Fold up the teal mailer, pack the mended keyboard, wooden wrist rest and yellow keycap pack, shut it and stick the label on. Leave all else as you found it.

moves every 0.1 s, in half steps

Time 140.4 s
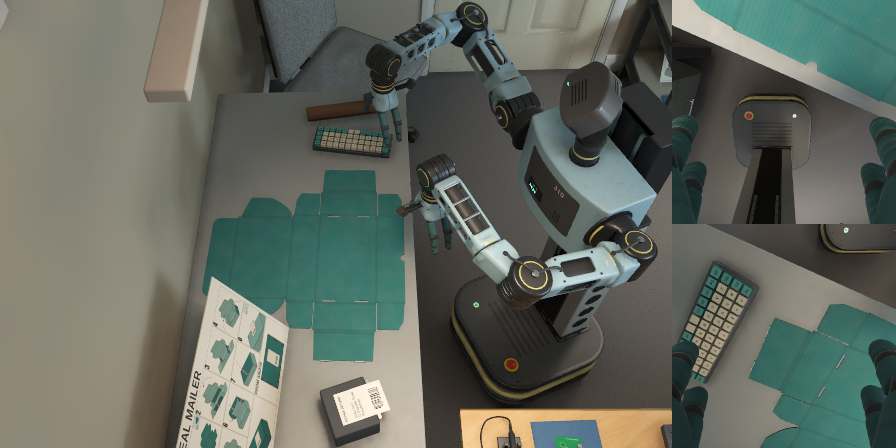C556 R521845563500600500538500408112t519434631i519566631m481566631r481434631e579805612 L548852483500600500462500592112t519566631i519434631m481434631r481566631e591815422

R503498499 L503498499
R503494499 L503496499
R503484499e498486499 L503486499e499488502
R503470499e498472499 L503472499e499472502
R504454498e498454499 L503454499e499456502
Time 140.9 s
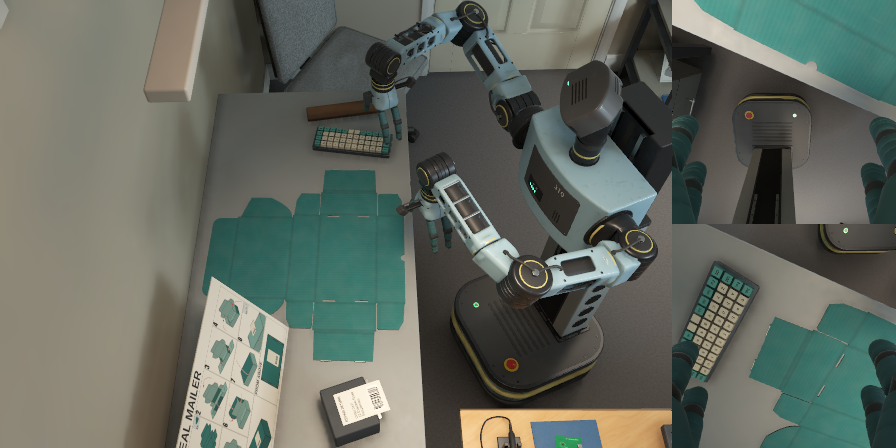C556 R521843564500600500538500408112t519434631i519566631m481566631r481434631e579803612 L548850483500600500462500592112t519566631i519434631m481434631r481566631e591813422

R504440498e499442497 L504440498e499444502
R504430498e500434496 L504430498e501438503
R503434499e499438497 L504434498e501440503
R503440499e501440498 L503438499e499442502
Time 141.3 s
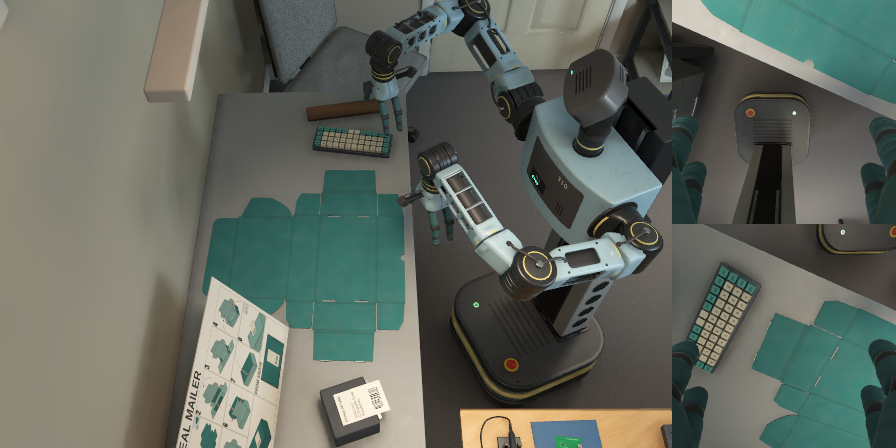C556 R521833563500600500538500408112t519434631i519566631m481566631r481434631e579794612 L548841483500600500462500592112t519566631i519434631m481434631r481566631e591804422

R503444499e500442500 L503442499e499444502
R503440499e500440500 L503440499e499442502
R504438500e500440500 L503440499e499442502
R504438500e500440500 L503442499e499442502
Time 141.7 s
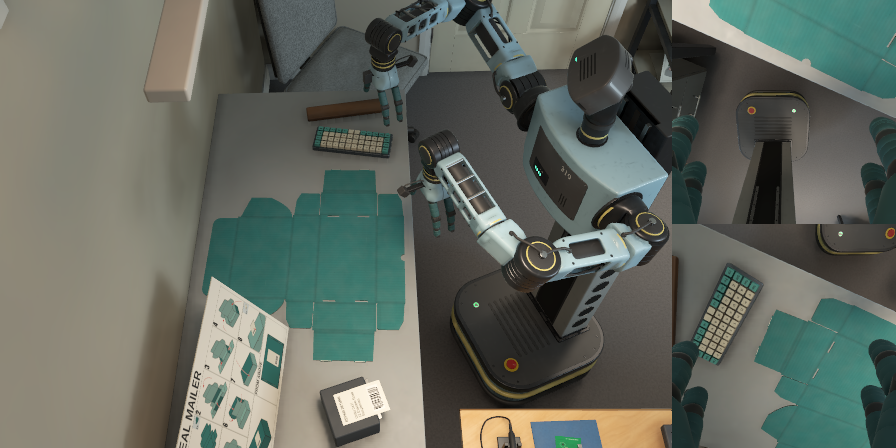C556 R521824563500600500538500408112t519434631i519566631m481566631r481434631e579785612 L548831483500600500462500592112t519566631i519434631m481434631r481566631e591795423

R503440499e498440499 L503442499e499442502
R503440499e498440499 L503442499e499442502
R504438498e498438499 L503438499e499440502
R504440498e500438500 L504438498e499440502
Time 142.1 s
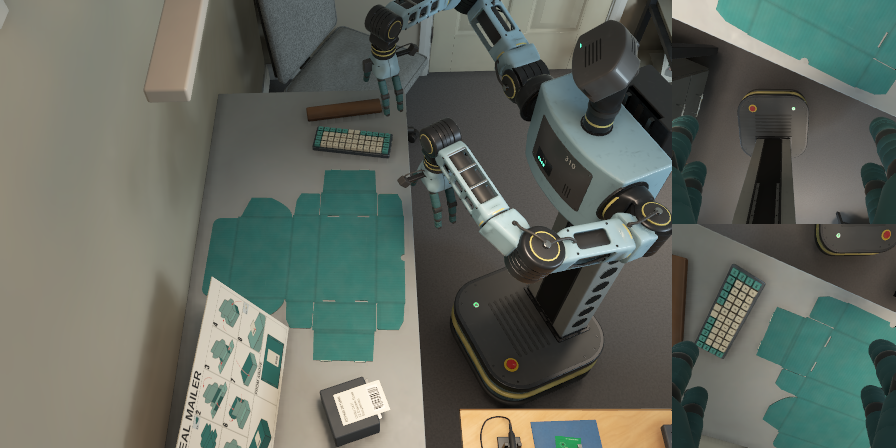C556 R521815564500600500538500408112t519434631i519566631m481566631r481434631e579776612 L548822483500600500462500592112t519566631i519434631m481434631r481566631e591786423

R504444498e500442500 L504444498e500442500
R503456499e499450502 L504458498e498452499
R503472499 L503474499
L503486499
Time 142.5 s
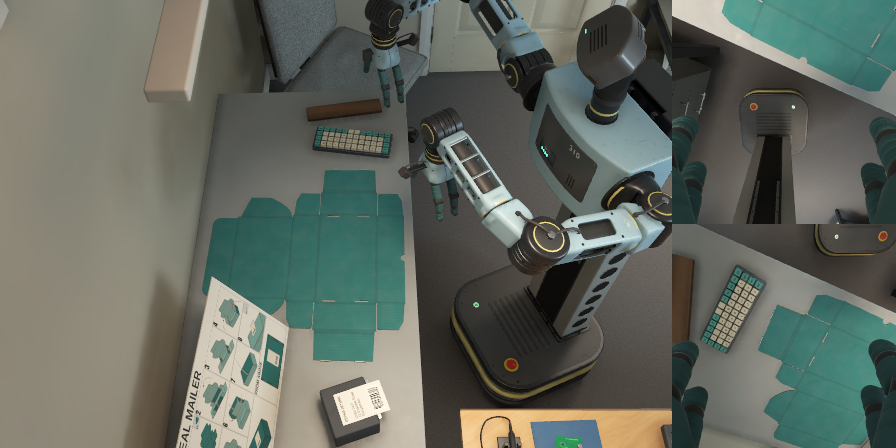C556 R521807564500600500538500408112t519434631i519566631m481566631r481434631e579768612 L548815483500600500462500592112t519566631i519434631m481434631r481566631e591778422

hold
hold
hold
hold
B500501497
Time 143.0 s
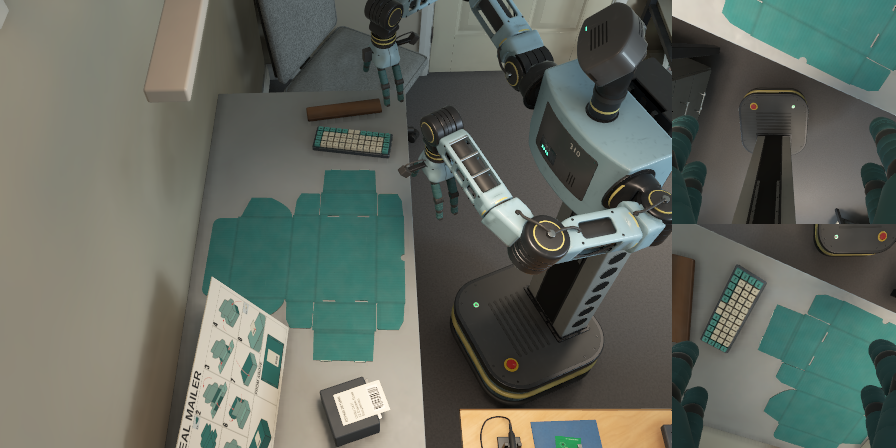C556 R521807564500600500538500408112t519434631i519566631m481566631r481434631e579767612 L548814483500600500462500592112t519566631i519434631m481434631r481566631e591777422

B502503487
B505507472
B509511455
B511514442
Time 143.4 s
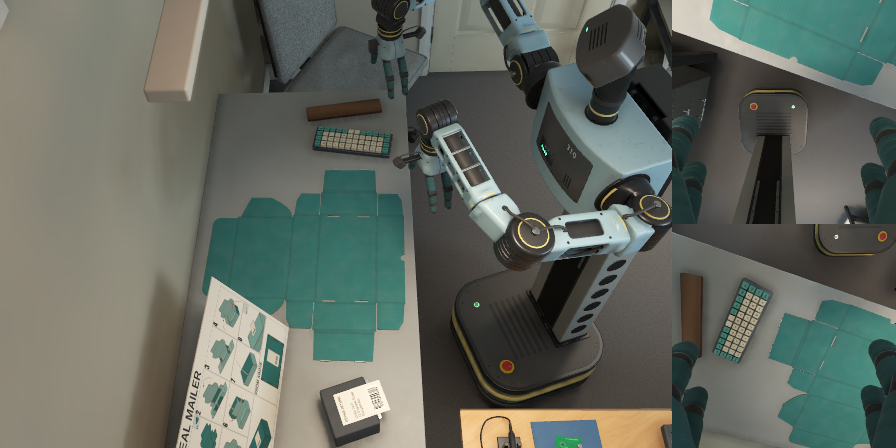C556 R526807572500600500529500404112t519434631i519566631m481566631r481434631e586767614 L545814489500600500471500596112t519566631i519434631m481434631r481566631e584777423

B513515433
B514516430
B513516432
B512515438
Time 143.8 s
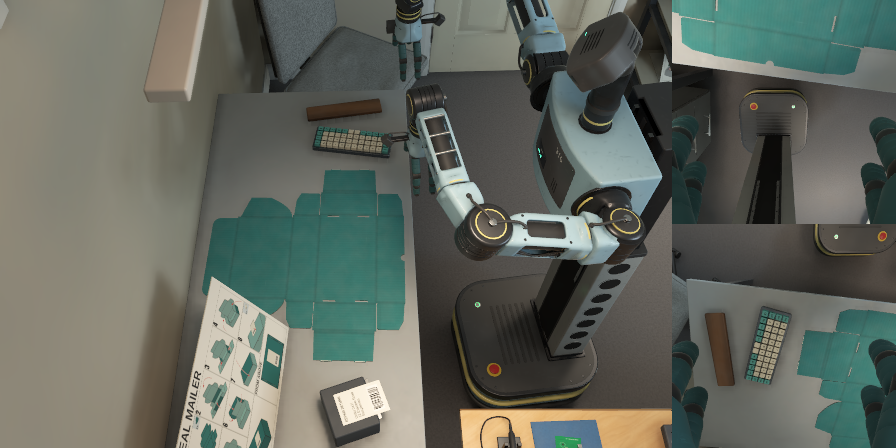C556 R538807586500600500509500400112t519434631i519566631m481566631r481434631e605767616 L540814501500600500491500600112t519566631i519434631m481434631r481566631e566777430

B510512448
B507509462
B503505479
hold
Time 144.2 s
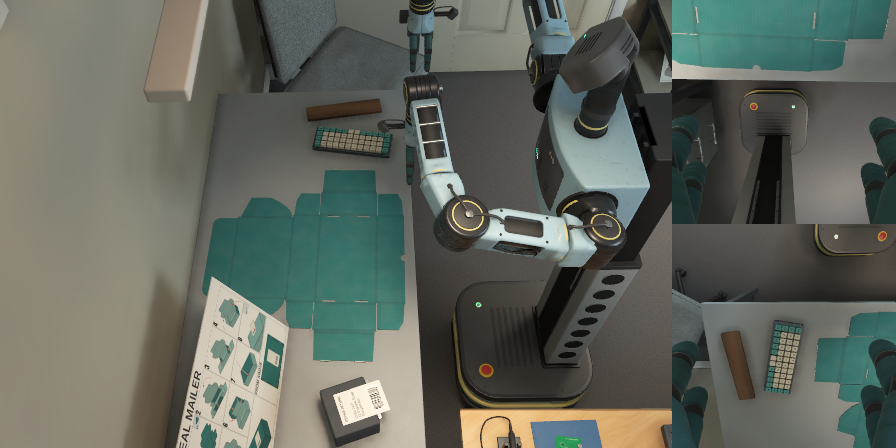C556 R546807592500600500500500400112t519434631i519566631m481566631r481434631e617768615 L539814508500600500500500600112t519566631i519434631m481434631r481566631e556777435

hold
hold
hold
hold
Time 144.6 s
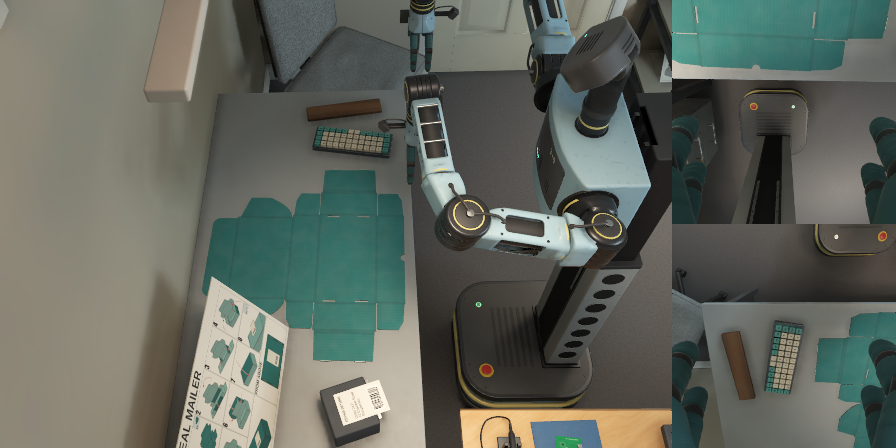C556 R546807592500600500500500400112t519434631i519566631m481566631r481434631e617767615 L539814508500600500500500600112t519566631i519434631m481434631r481566631e556777435

L504500498
L507502504507500497500
L513506517515502491500e499506494
L519512533527502484500e497516489
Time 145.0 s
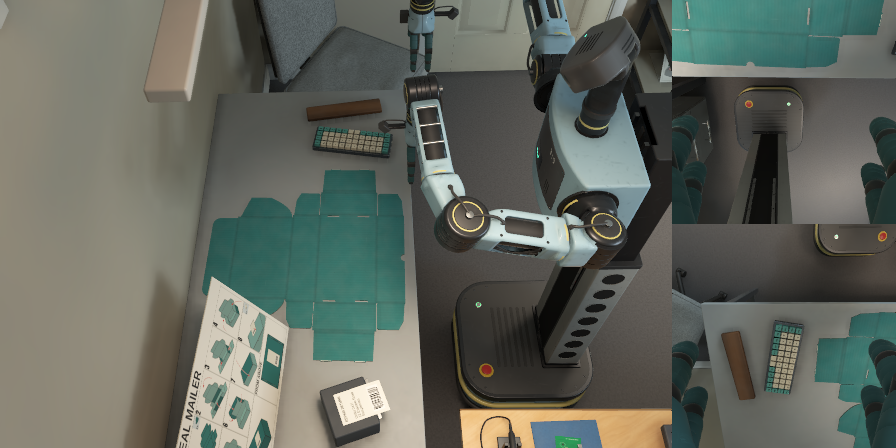C556 R546807592500600500500500400112t519434631i519566631m481566631r481434631e617767615 L540815509503600504500496600112t519566631i519434631m481434631r481566631e556778435

L526514549541502476500e495526485
L535512564556498467500e494534475
L540502579570494459500e495540466
L540486591582486452500e497548460
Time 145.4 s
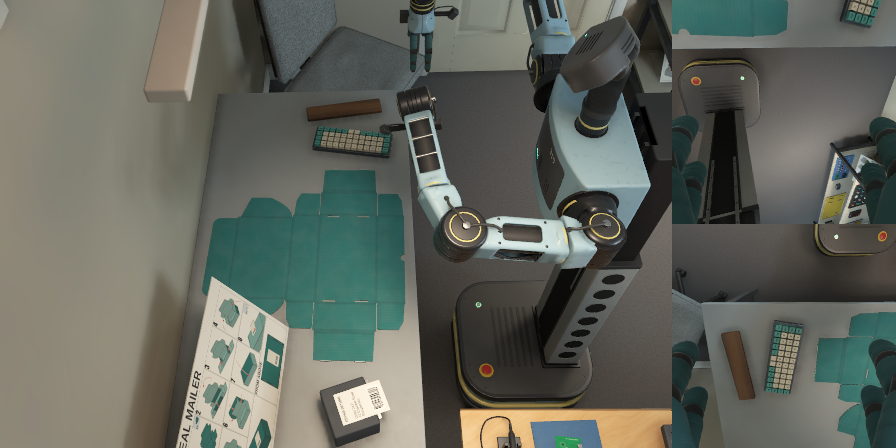C556 R546807592500600500500500400112t519434631i519566631m481566631r481434631e617767615 L546817521520593532496468595112t519566631i519434631m481434631r481566631e555782431

L529462596593478445500e498556458
L510438593602466439500e501564449
L479416583607450435500e505570447
L437404562607434430500e511576441
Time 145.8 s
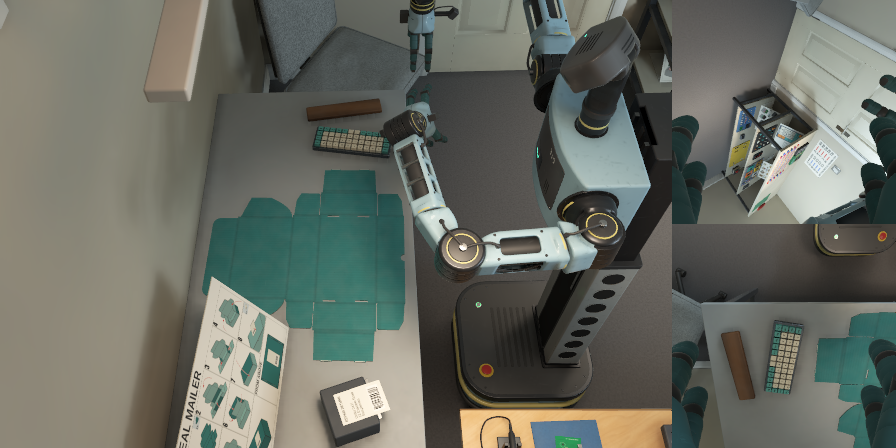C556 R546807592500600500500500400112t519434631i519566631m481566631r481434631e617767615 L547807537533554577465431563112t519566631i519434631m481434631r481566631e555790424

L389402530606416425500e517576435
L341420490598400422500e524578432
L299456445587386418500e530580434
L270508396570374414500
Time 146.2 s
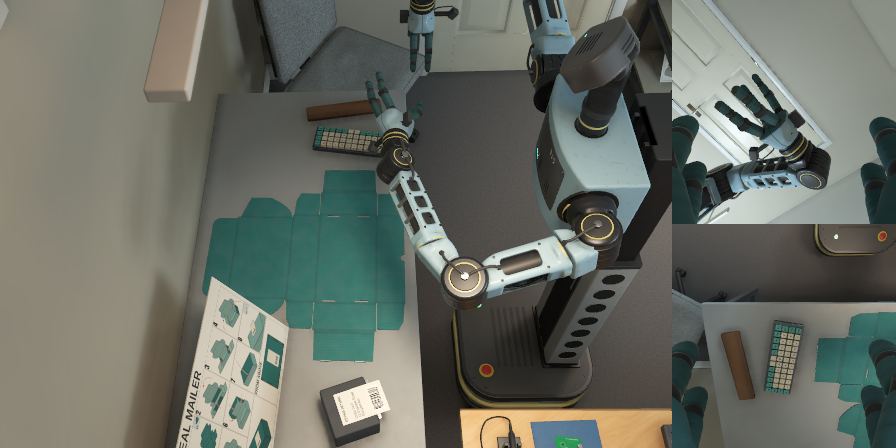C556 R546807592500600500500500400112t519434631i519566631m481566631r481434631e617767615 L523793537496499600421439496112t519566631i519434631m481434631r481566631e558801415

L256566350552364412500
L267620307535360414500e542564441
L296662271518360415500e541554446
L340694247501364416500e541546450
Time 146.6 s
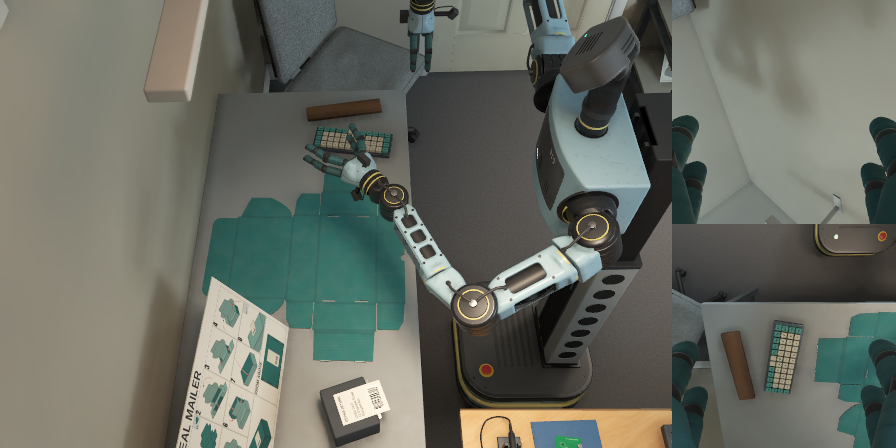C556 R546807592500600500500500400112t519434631i519566631m481566631r481434631e617767615 L485810508429499571431483430112t519566631i519434631m481434631r481566631e564811405

L395714234488370417500e539538456
L451718236478380418500e536530461
L502708249473392419500e534524465
L543688270470406424500
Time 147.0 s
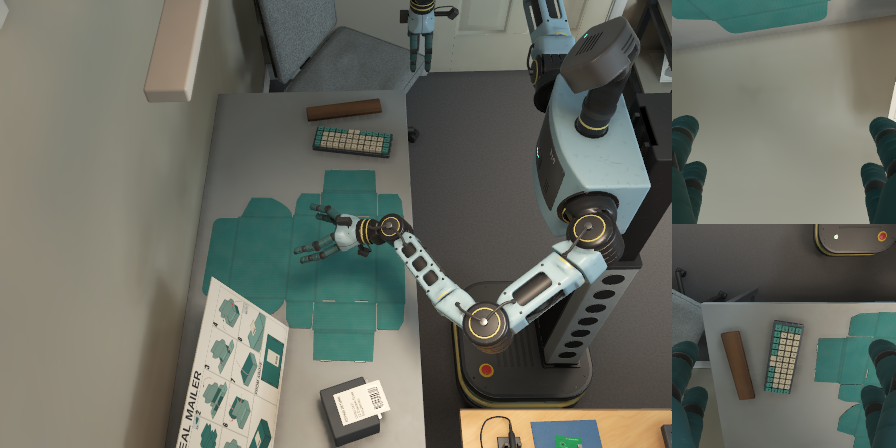C556 R546807592500600500500500400112t519434631i519566631m481566631r481434631e617768615 L476844467410540515481494402112t519566631i519434631m481434631r481566631e570817398

L568662297469420429500
L582632327471432437500
L583602361475446446500
L573572395480458457500
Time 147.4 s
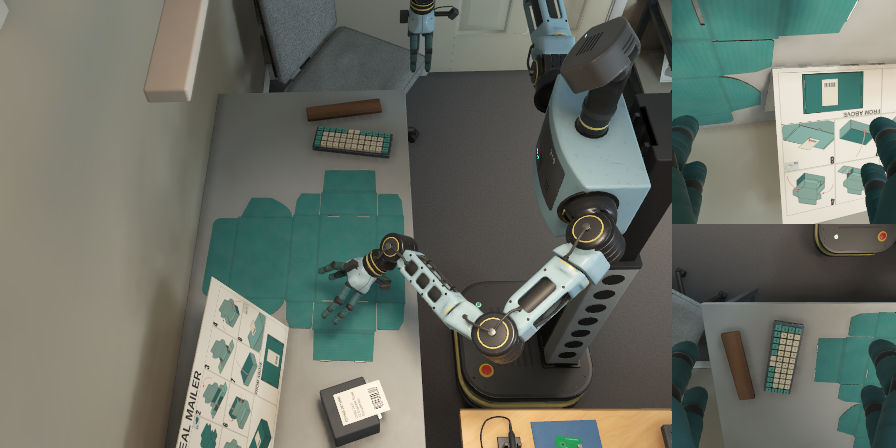C556 R546807592500600500500500400112t519434631i519566631m481566631r481434631e617767615 L487865440428566479511481402112t519566631i519434631m481434631r481566631e575819393

L555548428484472469500
L535526458489482479500
L518512478
L508504491498496496500
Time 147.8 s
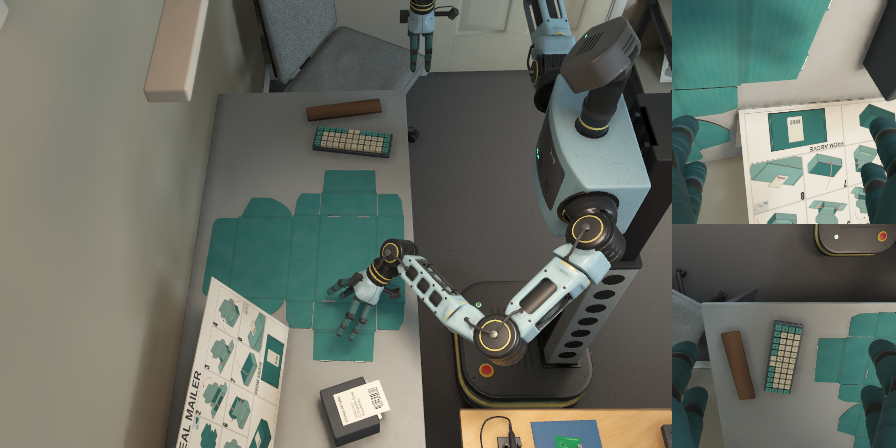C556 R546807592500600500500500400112t519434631i519566631m481566631r481434631e617767615 L493870433438572468518474405112t519566631i519434631m481434631r481566631e576819392

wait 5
L504498498
hold
hold
hold
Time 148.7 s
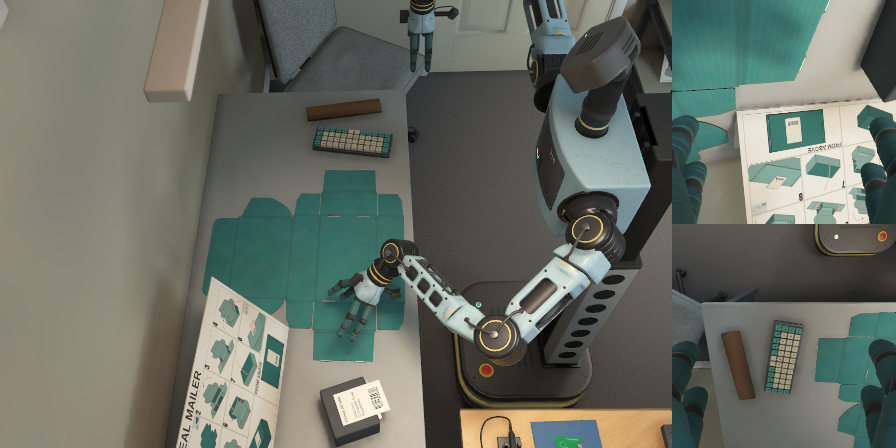C556 R546807592500600500500500400112t519434631i519566631m481566631r481434631e617767615 L493870433438572468519474405112t519566631i519434631m481434631r481566631e576819392

hold
R502502501
R500512512501506503500
R494530532502516504500
R488554554503528507500e508544514
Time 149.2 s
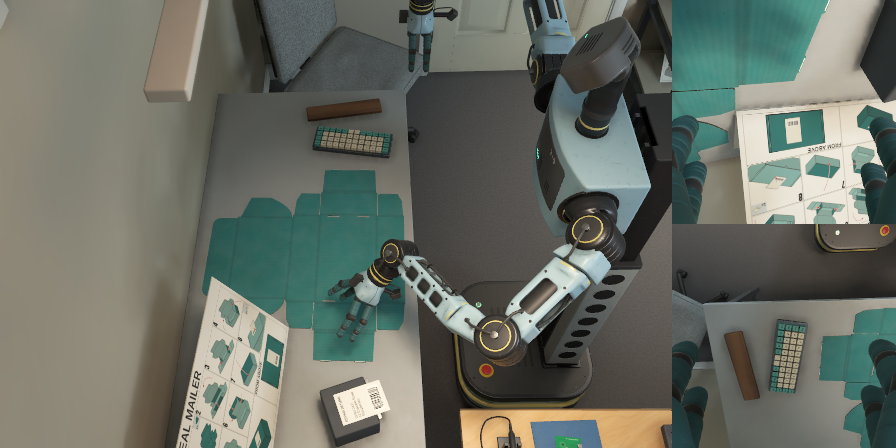C556 R545809595499600500496500400112t519434631i519566631m481566631r481434631e617769616 L493870433438572468519474405112t519566631i519434631m481434631r481566631e576819392

R482584571505538508500e508562517
R475616578505544510500
R469648572508546510500e492606516
R457674553513544510500e478626510
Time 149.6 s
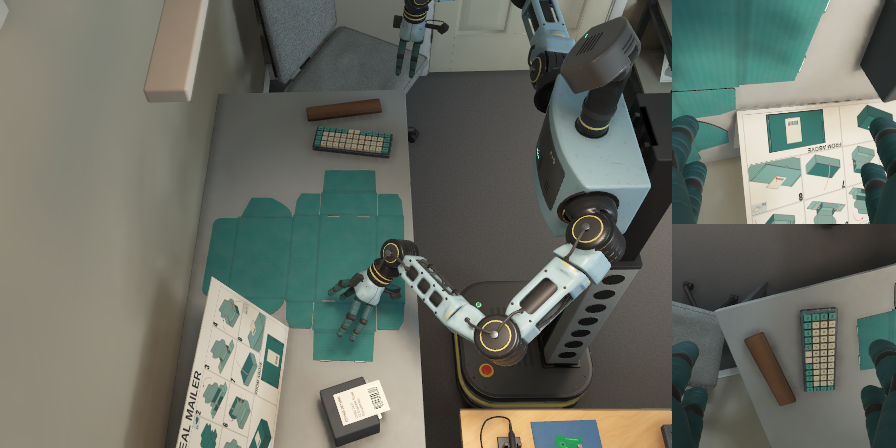C556 R540828607495600503472501404112t519434631i519566631m481566631r481434631e618781619 L494870433438572468519474405112t519566631i519434631m481434631r481566631e576819392

R442690521519536512500e457632497
R426694479522526514500e438638482
R405682433528512520500e417630467
R389658391531498526500e399614451
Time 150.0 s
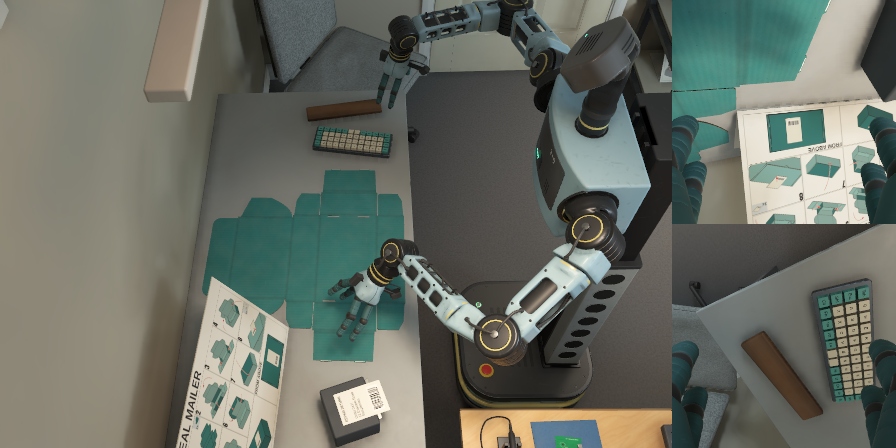C556 R529858606490598515459509409112t519434631i519566631m481566631r481434631e610802617 L493870433438572468519474405112t519566631i519434631m481434631r481566631e576819392

R379624358534486533500e390594438
R376588335536476541500e388572430
R382552327533468545500e390550427
R393524332532464546500e401532429
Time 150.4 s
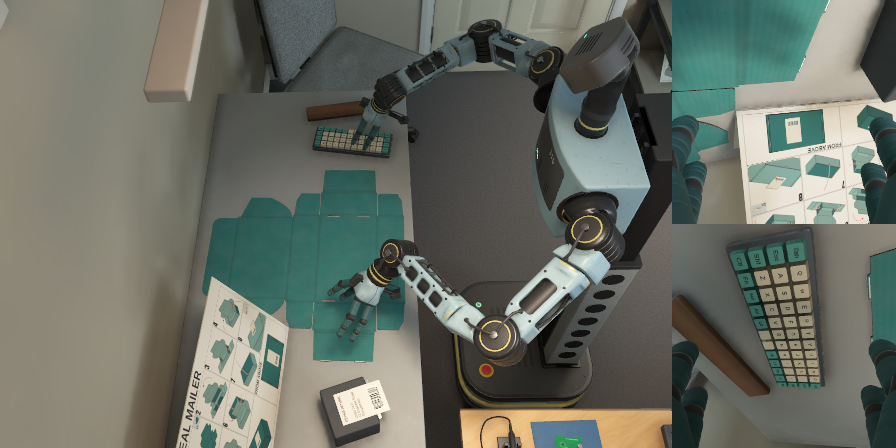C556 R509872582469590530467519408112t519434631i519566631m481566631r481434631e593815607 L493870433438572468519474405112t519566631i519434631m481434631r481566631e576819392

R411502348526464545500e415516435
R431492372521468539500e434506447
R454488408514476527500e454502460
R474490444508484517500e473500476
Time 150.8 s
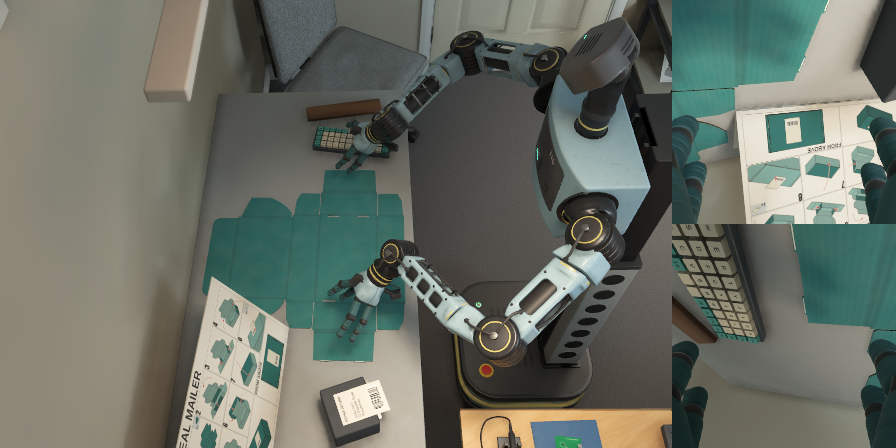C556 R498871563448579533477524406112t519434631i519566631m481566631r481434631e582817598 L493870433438572468519474405112t519566631i519434631m481434631r481566631e576819392

R489494472504492509500
hold
hold
hold
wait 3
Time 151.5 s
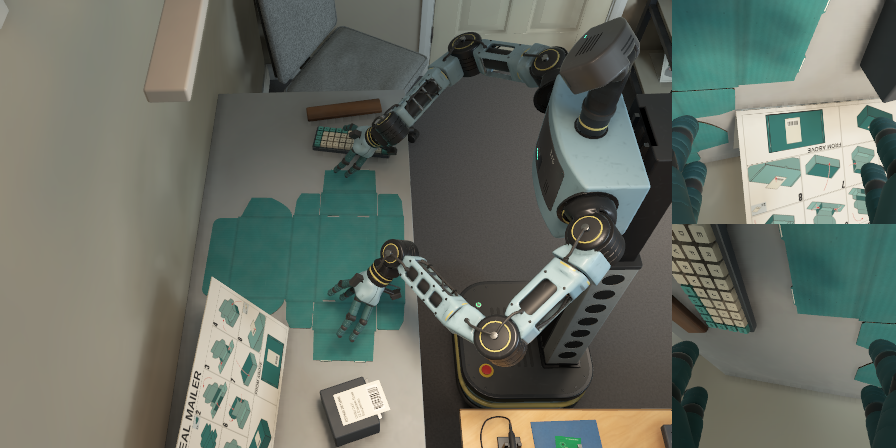C556 R497871561445577532479525405112t519434631i519566631m481566631r481434631e580817597 L493870433438572468519474405112t519566631i519434631m481434631r481566631e576819392

R504498500
hold
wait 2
Rt500501500i500501499m500502499r500501500
Rt500506500i500512494m500512494
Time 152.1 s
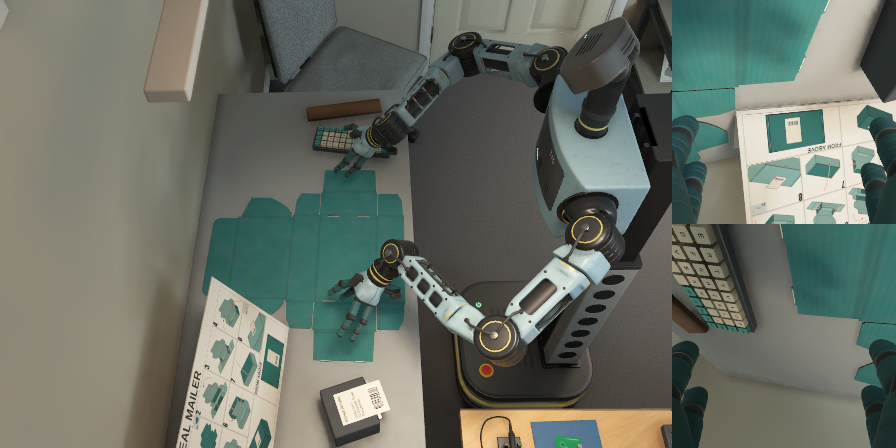C556 R497871561445577532479525405112t519435631i519566631m481567631r481435631e580817597 L493870433438572468519474405112t519566631i519434631m481434631r481566631e576819392

Rt500518504i500513493m500513493r500513504
Rt500525505i500513493m500513493r500514504
Rt500525503i500513492m500513492r500514504
Rt500525500i500511493m500511493r500514503
